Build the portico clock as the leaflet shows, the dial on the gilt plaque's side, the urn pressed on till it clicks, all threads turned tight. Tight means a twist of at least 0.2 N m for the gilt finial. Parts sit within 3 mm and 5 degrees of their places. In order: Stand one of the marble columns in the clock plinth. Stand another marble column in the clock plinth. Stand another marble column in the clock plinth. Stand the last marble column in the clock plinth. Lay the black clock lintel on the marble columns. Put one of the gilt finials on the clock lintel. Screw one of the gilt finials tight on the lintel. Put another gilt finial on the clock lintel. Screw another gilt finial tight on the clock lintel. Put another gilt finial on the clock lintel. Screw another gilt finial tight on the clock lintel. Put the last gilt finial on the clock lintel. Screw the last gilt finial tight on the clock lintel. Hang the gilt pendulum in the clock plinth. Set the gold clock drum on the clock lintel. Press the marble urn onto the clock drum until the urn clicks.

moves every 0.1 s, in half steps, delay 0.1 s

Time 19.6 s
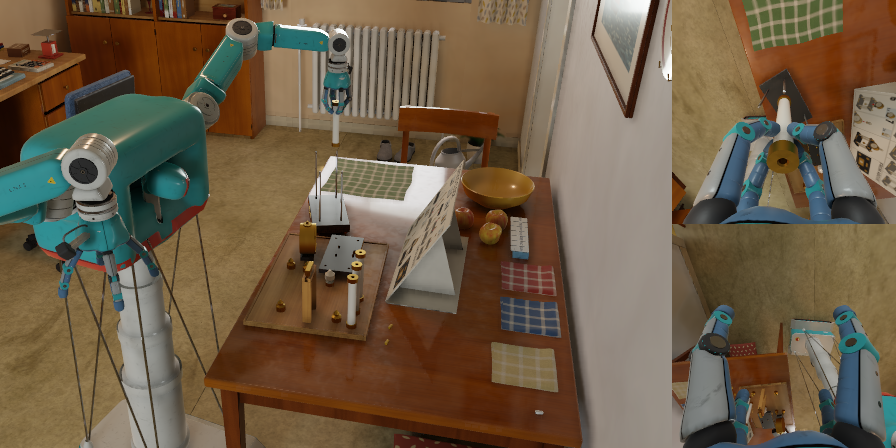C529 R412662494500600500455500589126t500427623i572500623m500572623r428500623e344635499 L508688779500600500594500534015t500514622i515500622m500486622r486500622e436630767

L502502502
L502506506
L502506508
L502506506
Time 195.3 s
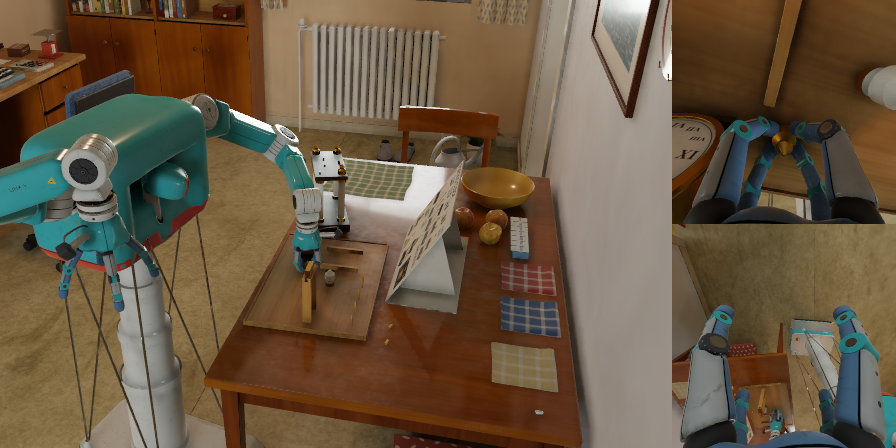C529 R412662494500600500455500589126t500427623i572500623m500572623r428500623e344635499 L487770677500600500576500435019t500517622i516500621m500484621r484500622e464704745

Lt500490495i486500493
hold
Li485500493m500515493r515500493
L500482500t500489495i485500492m500515492r516500492
L500456500m500516492
L500426506500492500500t500489494r516500491
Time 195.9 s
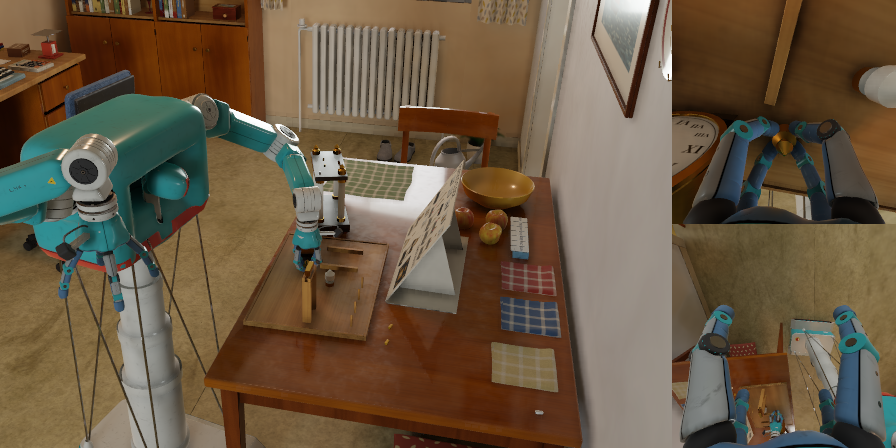C529 R412662494500600500455500589126t500427623i572500623m500572623r428500623e344635499 L487766677500600500576500435019t500516622i516500621m500484622r484500622e464702745

L503402518500480500500
L505394540500452500500
L508400566500420500500
L511408584500398500500
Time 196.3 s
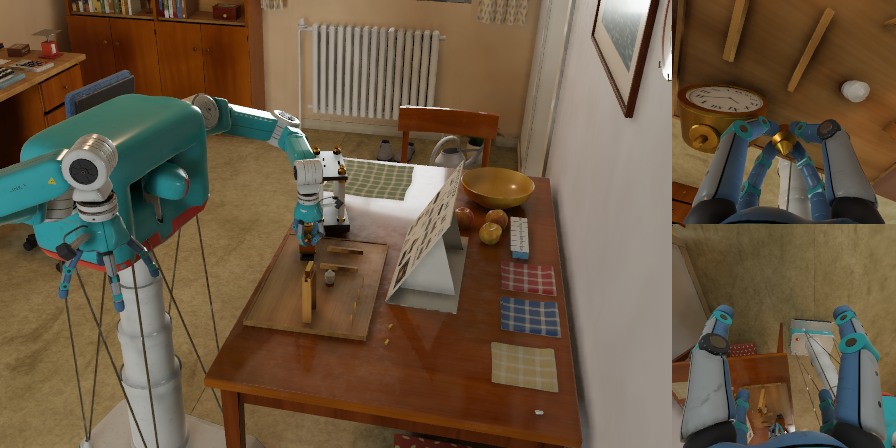C529 R412662494500600500455500589126t500427623i572500623m500572623r428500623e344635499 L489745686501600500594499466019t500516622i516500621m500484622r484500622e463690754

L513410590500392500500
L513414592500390502500
L513422594500392502500
L511436588502398500500
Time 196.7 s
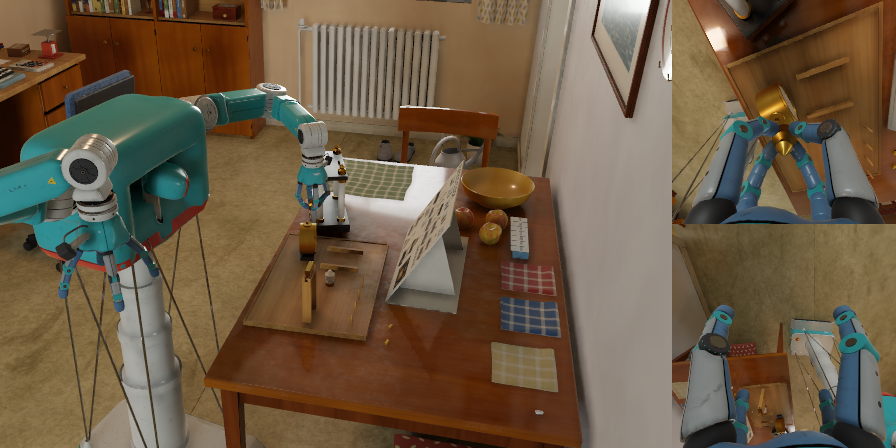C529 R412662494500600500455500589126t500427623i572500623m500572623r428500623e344635499 L491728705500600499590500544019t500516622i516500621m500484622r484500622e453670767

L511452574502408500500
L510464564500412500500e459434518
L510470564500414500500e461482517
L509472568500412502500e459516522
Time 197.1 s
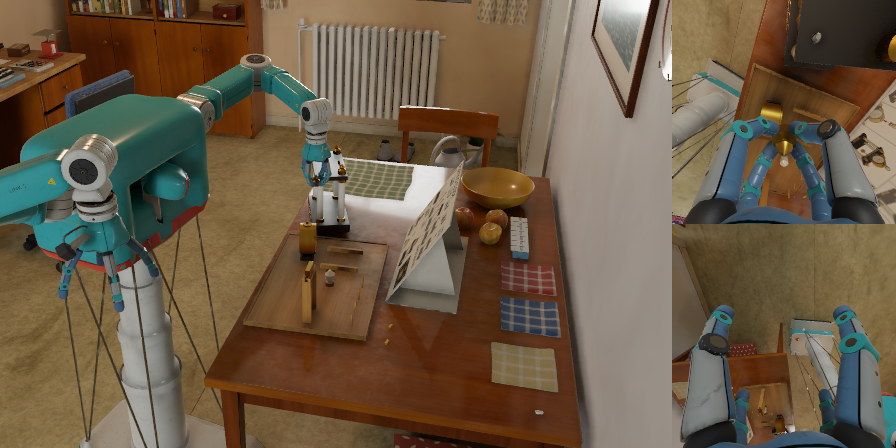C529 R412662493500600500455500589126t500427623i572500623m500572623r428500623e344636499 L493719720500600500543500590019t500516622i516500621m500484622r484500622e443657772

L509472574500408500500e461530519
L511474578502402500500e463524517
L511478572502408500500e468514513
L508484558502428500500
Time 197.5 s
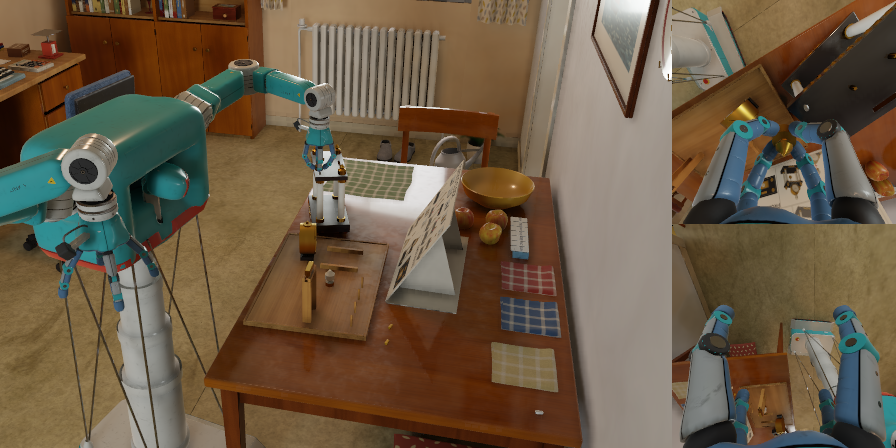C529 R412662494500600500455500589126t500427623i572500623m500572623r428500623e344636499 L495714736500600499475501597019t500516622i516500621m500484622r484500622e435662776

L505488536502456500500
L503492516502480500500
hold
hold
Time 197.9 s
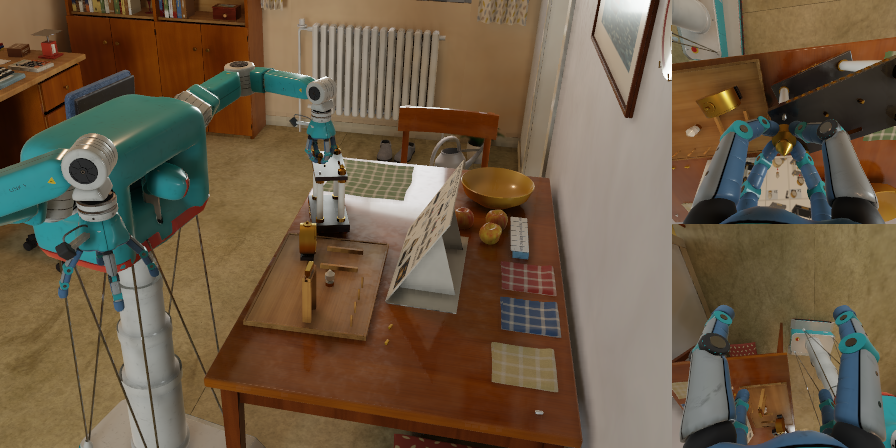C529 R412662494500600500455500589126t500427623i572500623m500572623r428500623e344636499 L496713741500600500455500589019t500516622i516500621m500484622r484500622e433663777

hold
L498518498500490500500
L496536498500482500500
L496536500500484500500
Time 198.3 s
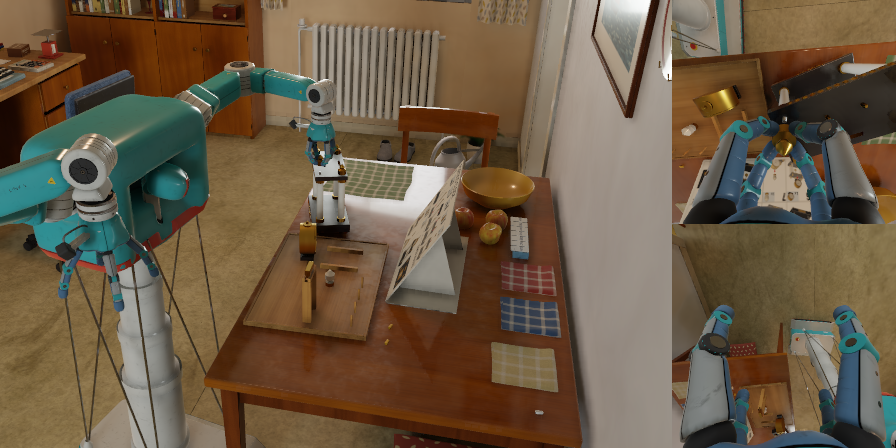C529 R412662494500600500455500589126t500427623i572500623m500572623r428500623e344636499 L496717741500600500449500586019t500516622i516500621m500484622r484500622e433664777

L498526502500490500500
L500516500
L500512500
L500506500
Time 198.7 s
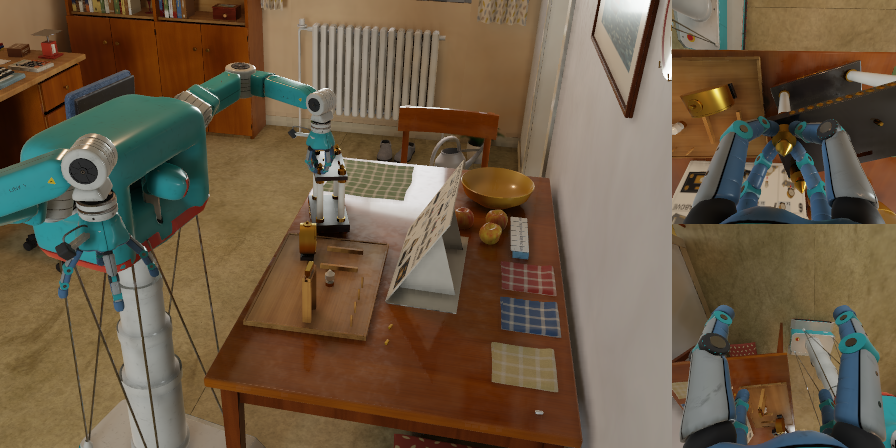C529 R411662494500600500455500589126t500427623i572500623m500572623r428500623e344636499 L496722741500600500445500584019t500517622i516500621m500484622r484500622e433664777

hold
hold
hold
L500498498498520500500
L500498498498556500500
